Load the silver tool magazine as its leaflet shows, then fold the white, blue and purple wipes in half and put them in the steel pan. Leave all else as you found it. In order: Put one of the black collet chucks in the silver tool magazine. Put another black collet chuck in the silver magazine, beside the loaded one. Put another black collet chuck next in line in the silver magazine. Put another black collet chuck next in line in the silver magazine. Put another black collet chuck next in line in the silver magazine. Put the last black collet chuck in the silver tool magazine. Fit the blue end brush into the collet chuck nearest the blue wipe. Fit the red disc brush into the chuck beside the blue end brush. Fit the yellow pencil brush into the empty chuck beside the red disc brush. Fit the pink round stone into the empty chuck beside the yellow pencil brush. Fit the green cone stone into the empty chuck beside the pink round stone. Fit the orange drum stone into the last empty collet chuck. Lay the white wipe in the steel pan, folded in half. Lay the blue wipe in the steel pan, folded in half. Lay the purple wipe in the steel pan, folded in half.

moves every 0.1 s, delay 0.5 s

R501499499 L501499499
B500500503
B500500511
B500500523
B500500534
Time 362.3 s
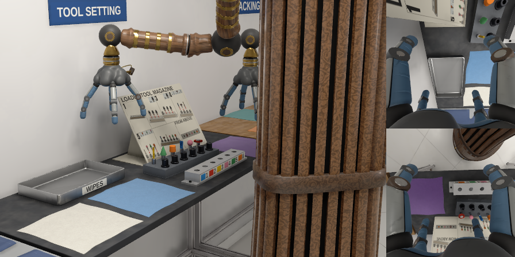C514 R557608769500600500402500482195t500390679i609500679m500609679r391500679e658544744 L427602730500600500598500518195t500610679i610500679m500390679r390500679e531536733

B500500543
B500500552
B500500561
B500500568
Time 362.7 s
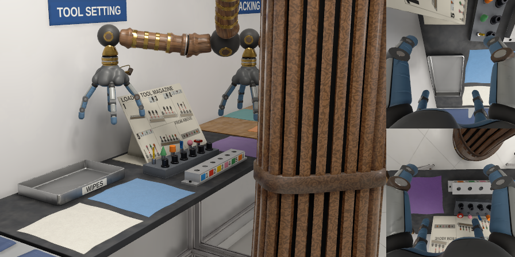C514 R554608768500600500402500479195t500390679i609500679m500609679r391500679e656544745 L426601727500600500598500521195t500610679i610500679m500390679r390500679e530536732

B500500573
B500500576
B500500577
B500500577
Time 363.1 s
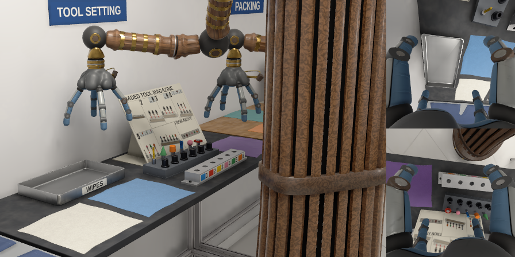C514 R537608762500600500406500466195t500390679i609500679m500609679r391500679e644544753 L416602703500600500594500534195t500610679i610500679m500390679r390500679e520536724

B500500576
B500500573
B500500568
B500500561
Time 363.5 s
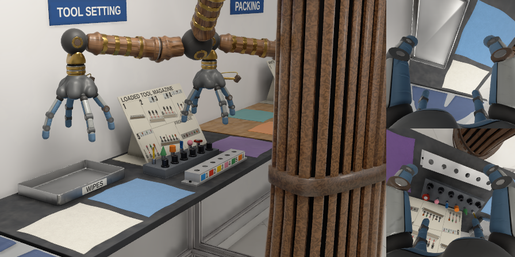C514 R513608748500600500416500445195t500390679i609500679m500609679r391500679e619544763 L408602663500600500584500555195t500610679i610500679m500390679r390500679e505536707

B500500553
B500500544
B500500534
B500500523
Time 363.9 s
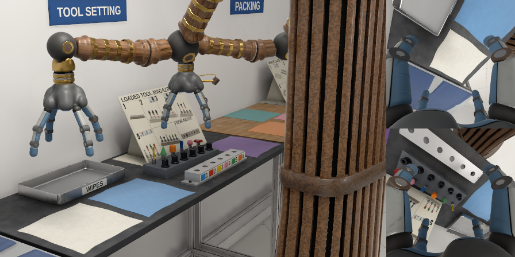C514 R490608726500600500433500426195t500390679i609500679m500609679r391500679e586544767 L410602618500600500567500574195t500610679i610500679m500390679r390500679e492536682

B500500512
hold
hold
hold
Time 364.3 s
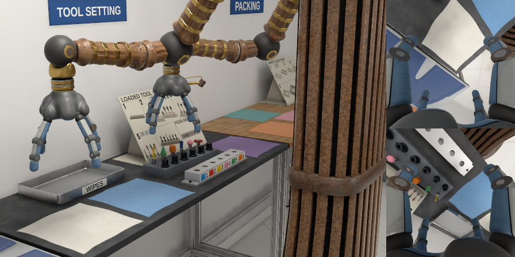C514 R481608712500600500443500418195t500390679i609500679m500609679r391500679e570544766 L416602593500600501557499582195t500610679i610500679m500390679r390500679e488536668

hold
hold
R501500501500502500500t500503500i497500500m500497500r503500500
R501501502500503500500t500509500i491500500m500491500r509500500
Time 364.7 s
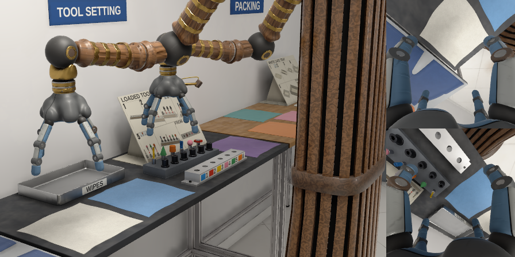C514 R479608710500600500445500416195t500390679i609500679m500609679r391500679e567544766 L417602590500600500555500584195t500610679i610500679m500390679r390500679e488536666

R500502503500503500500t500512500i488500500m500488500r512500500
R500502503500504500500t500510500i489500500m500489500r511500500
R501502502500504500500t500507500i489500500m500489500r511500500
R501502502500504500500t500505500i489500500m500489500r511500500
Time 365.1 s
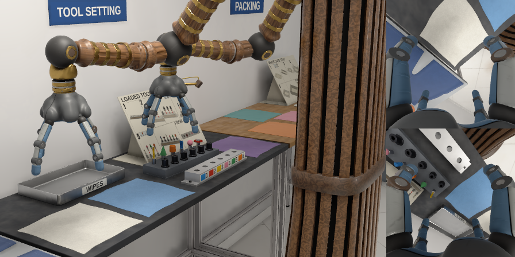C514 R479608710500600500444500417195t500391679i609500679m500609679r391500679e567544766 L417602590500600500555500584195t500610679i610500679m500390679r390500679e488536666

R500502503500504501500t500505500i489500500m500489500r511500500
R500502503500504501500t500506500i489500500m500489500r511500500
R500502503500504500500t500508500i489500500m500489500r511500500
R500502503500505500500t500508500i489500500m500489500r511500500
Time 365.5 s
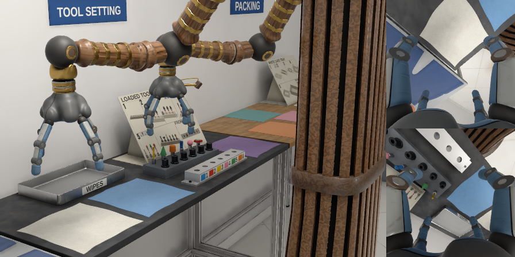C514 R479609711501600500439500420170t500405679i594500679m500594679r406500679e568545765 L417602590500600500555500584195t500610679i610500679m500390679r390500679e488536666

R500502503500505500500t500509500i489500500m500489500r511500500
R500502504500505500500t500509500i489500500m500489500r511500500
R500502504500505500500t500509500i488500500m500488500r512500500
R500502503500505500500t500509500i488500500m500488500r512500500
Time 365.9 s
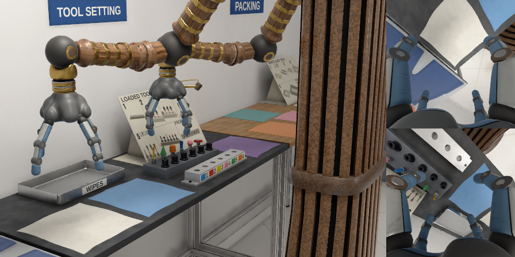C514 R478610712500600500435500424149t500412679i581500679m500581679r419500679e569546764 L417602590500600500555500584195t500610679i610500679m500390679r390500679e488536666

R500502503500505501500t500509500i488500500m500488500r512500500
R500502503500505501500t500511500i487500500m500487500r513500500
R500503503501505500500t500512500i487500500m500487500r513500500
R500503504501505500500t500512500i487500500m500487500r513500500
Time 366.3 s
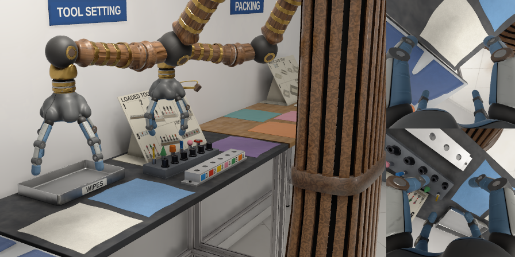C514 R478611714501600500429500430124t500424679i567500679m500567679r433500679e570547763 L417602590500600500555500584195t500610679i610500679m500390679r390500679e488536666

R500503504500505500500t500513500i487500500m500487500r513500500
R500503503500505500500t500513500i487500500m500487500r513500500
R500503503500505500500t500513499i487500499m500487499r513500499
R500503503500505501500t500513499i493500499m500493499r507500499
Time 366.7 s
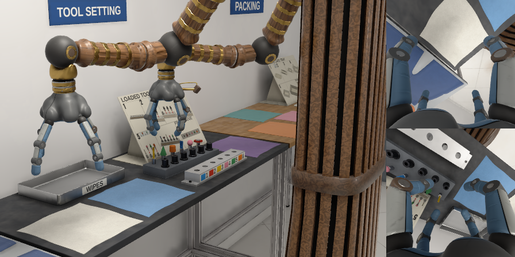C514 R477613715500600500424500436096t500437679i552500679m500552679r448500679e570548761 L418602590500600500555500584195t500610679i610500679m500390679r390500679e488536666

R500503503500506501500t500513500i495500500m500495500r505500500
R500504503500506500500t500511500i498500500m500498500r502500500
R500504503500506500500t500504498i489500496m500489496r511500496
R501504502500505500500t500501500i499500500m500499500r501500500
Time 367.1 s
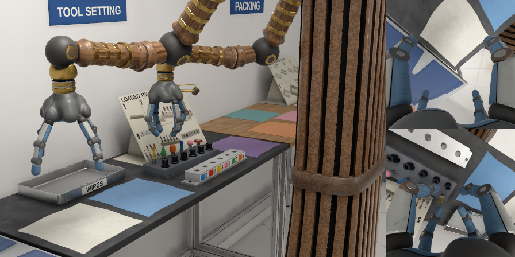C514 R476615717501600500419501442064t500453679i537500679m500537679r463500679e571549760 L417602590500600500555500584195t500610679i610500679m500390679r390500679e488536666

R501504502500505500500t500504499i495500498m500495498r505500498
R500504502500506501500t500511497i489500495m500489495r511500495
R500503502500506501500t500500501i503500501m500503501r497500501
R501504502500505500500t500497502
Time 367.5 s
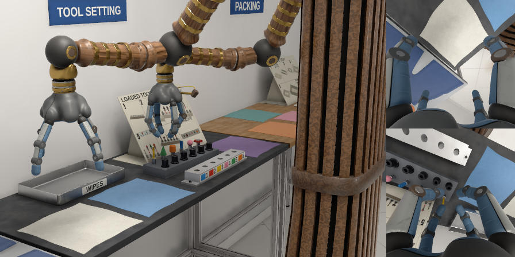C514 R476616718500600500414500449044t500467678i531500678m500531678r469500678e572550758 L417602590500600500555500584195t500610679i610500679m500390679r390500679e488536666

R501504502500505500500
R501504502500506500500
R501504501500506500500
R501504500500505500500
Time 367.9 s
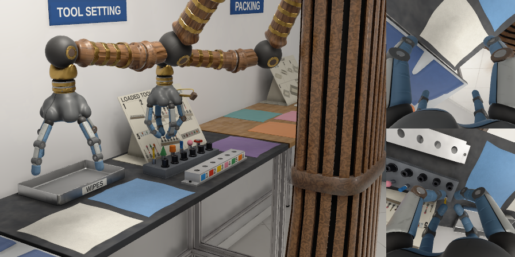C514 R475618719500600500410500456030t500473676i523500675m500523675r477500675e573551757 L417602590500600500555500584195t500610679i610500679m500390679r390500679e488536666

R501504501501505501500
R501504501501505501500
R502505501500505500500e498500500
R502505501500505500500
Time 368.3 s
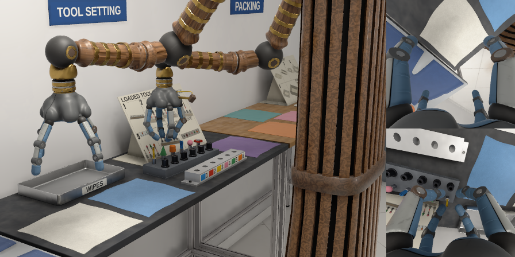C514 R475620720500600499407500464043t500468679i531500678m500531678r469500679e573552755 L417602590500600500555500584195t500610679i610500679m500390679r390500679e488536666

R501504501500505500500
R501504500500505500500
R501504500500505500500
R502504500500504501500
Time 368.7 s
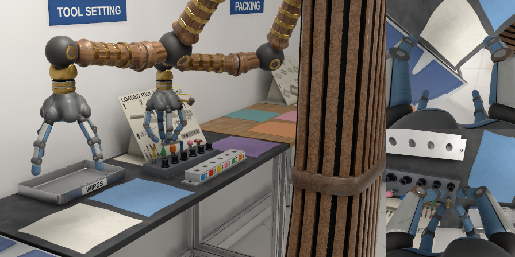C514 R475622720500600500404500471043t500468679i531500679m500531679r469500679e574553753 L417602590500600500555500584195t500610679i610500679m500390679r390500679e488536666

R502504500500502501500
R502504500500501500500
R501503500
R501503500
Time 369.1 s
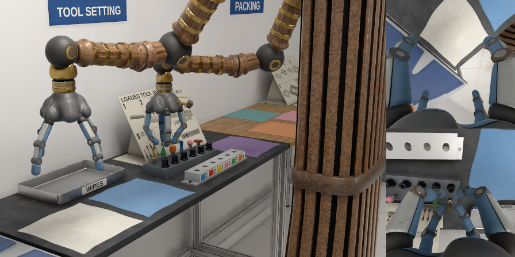C514 R475625720500600500402500479043t500468679i531500679m500531679r469500679e574553752 L417602590500600500555500584195t500610679i610500679m500390679r390500679e488536666

R501503500
R501504500
R502503500
R502503500
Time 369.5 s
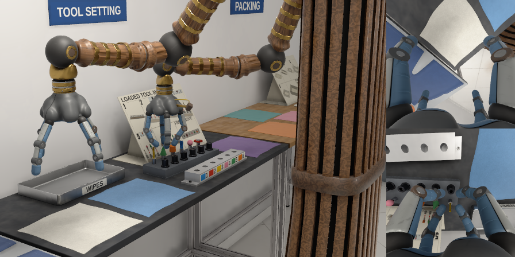C514 R475627720500600500402500482043t500468679i531500679m500531679r469500679e575554751 L418602590500600500555500584195t500610679i610500679m500390679r390500679e488536666

R502503500
R502503500
R501503500
R501503500
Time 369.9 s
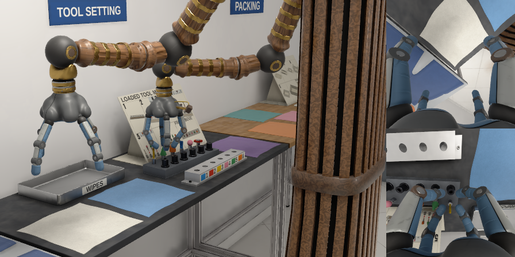C514 R475629720500600500402500482043t500468679i531500679m500531679r469500679e575554751 L417602590500600500555500584195t500610679i610500679m500390679r390500679e488536666

hold
hold
hold
hold
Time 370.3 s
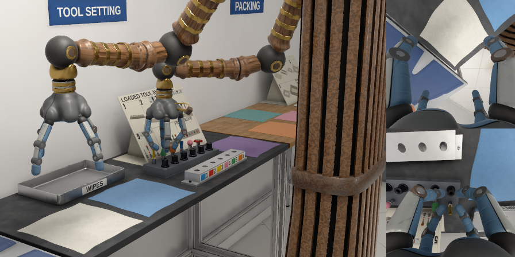C514 R475630720500600500402500482043t500468679i531500679m500531679r469500679e575554750 L417602590500600500555500584195t500610679i610500679m500390679r390500679e488536666

hold
R503499500
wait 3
R501501501500498500500t500502499i499500500m500499500r501500500
R501503500500497500500t500507497i491500496m500491496r509500496
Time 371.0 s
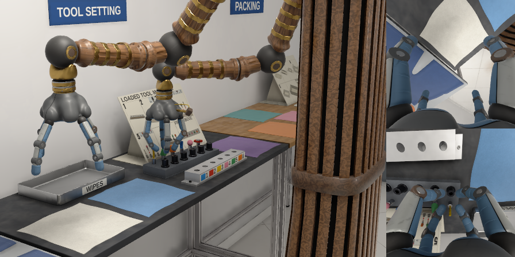C514 R475631720500600500402500482043t500468679i531500679m500531679r469500679e575555750 L417602590500600500555500584195t500610679i610500679m500390679r390500679e488536666

R501506500500496500500t500503500i498500500m500498500r502500500
R501507500500494500500t500503499i495500498m500495498r505500498
R501508500500493500500t500510495i485500493m500485493r515500493
R501509500500493501500t500500501i501500500m500501500r499500500
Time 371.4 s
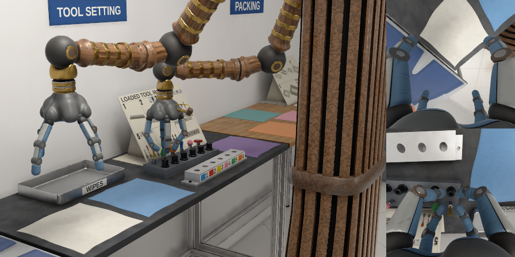C514 R475631720500600500402500482043t500468679i531500679m500531679r469500679e575555750 L417602590500600500555500584195t500610679i610500679m500390679r390500679e488536666

R501509500500493501500t500505498i493500497m500493497r507500497
R501510501500493500500t500494503i509500505m500509505r491500505
R501510501500495500500t500501499i499500500m500499500r501500500
R501509500t500496503i507500504m500507504r493500504e496497502
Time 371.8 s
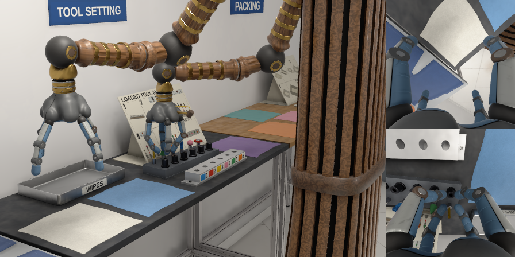C514 R475634720501600500403501474033t500473678i526500677m500526677r474500677e574554751 L417602590500600500555500584195t500610679i610500679m500390679r390500679e488536666

R502508499t500502500i498500500m500498500r502500500
R502507500t500506497i492500496m500492496r508500496
R502506500t500498500i503500501m500503501r497500501
R501505500t500496502
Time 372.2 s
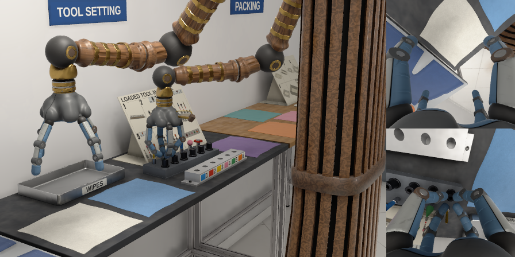C514 R475638720500600500406500465024t500477676i521500675m500521675r479500675e573554752 L417602590500600500555500584195t500610679i610500679m500390679r390500679e488536666

Ri508500504m500508504r492500504
Ri503500502m500503502r497500502
hold
hold
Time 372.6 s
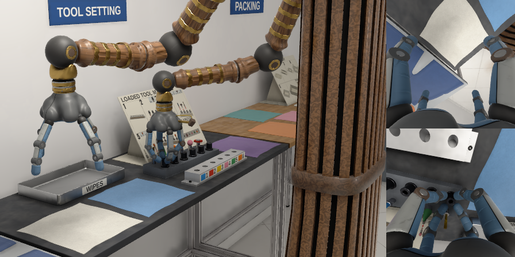C514 R475642720500600500407500463022t500478676i521500675m500520675r480500675e573553751 L417602590500600500555500584195t500610679i610500679m500390679r390500679e488536666

Rt500503500i497500500m500497500r503500500
Rt500505500i494500500m500494500r506500500
Rt500505500
Rt500505500i494500499m500494499r506500499
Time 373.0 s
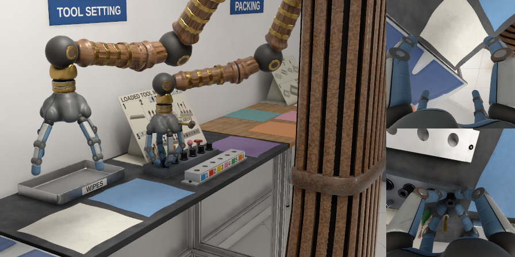C514 R475643720500600500407500463035t500473679i528500679m500528679r472500679e573553751 L417602590500600500555500584195t500610679i610500679m500390679r390500679e488536666

Rt500505500i494500499m500494499r506500499
Rt500503500i494500500m500494500r506500500
Rt500501499i499500499m500499499r501500499
Rt500511493i485500491m500486491r515500491
Rt500521487i472500481m500472481r528500481
Rt500526483i464500474m500464474r536500474
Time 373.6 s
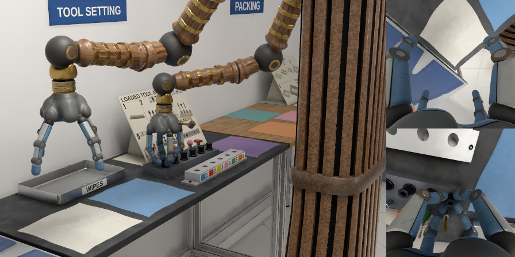C514 R475643720500600500407500463024t500478679i522500679m500522679r478500679e573553751 L417602590500600500555500584195t500610679i610500679m500390679r390500679e488536666

hold
hold
R502496500i464502474m497466475r533498476
R502494500r533497476
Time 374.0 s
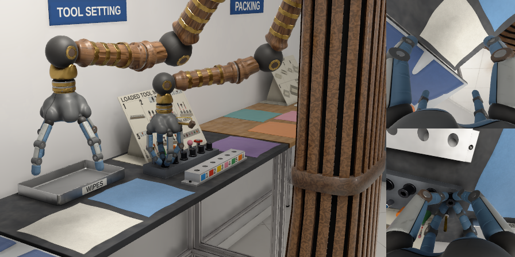C514 R475644720500600500407500463018t500481678i519500678m500519678r481500678e573553751 L417602590500600500555500584195t500610679i610500679m500390679r390500679e488536666

R501492500
R501490500
R502487501
R502485501
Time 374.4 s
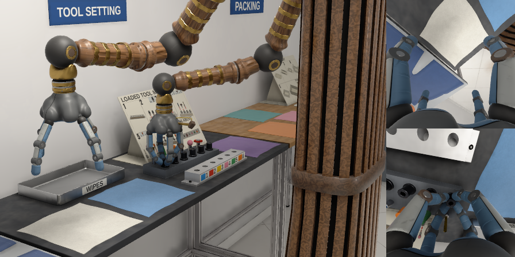C514 R475644720500600500407500463016t500482678i519499678m502518677r483502677e573553751 L417602590500600500555500584195t500610679i610500679m500390679r390500679e488536666

R501484500
R502484499
R505484498i464503474m496466476r533496476
R508485497e503499504
